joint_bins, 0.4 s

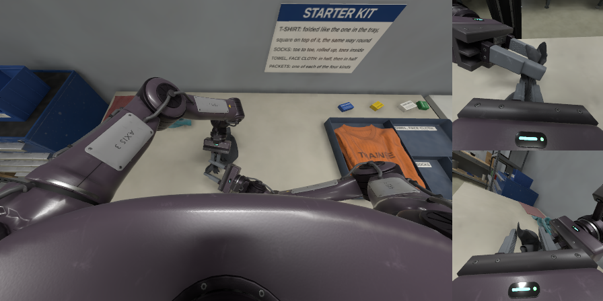R joints 39 39 -118 104 46 4 -173, 336 68 121, 49 87 -9, 76 -38 53, 46. L joints 81 -12 -138 49 -84 57 128, 361 50 81, -70 14 -70, 19 98 0, 10. Torso joints 843. Base. Head 0 63. Camera 119 -1 713, 45 0 -89, 0 -100 0

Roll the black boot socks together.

128 128 129 124 127 130 130 107 128 128 128 128 128 128 128 21 128 128 128 128 128 128
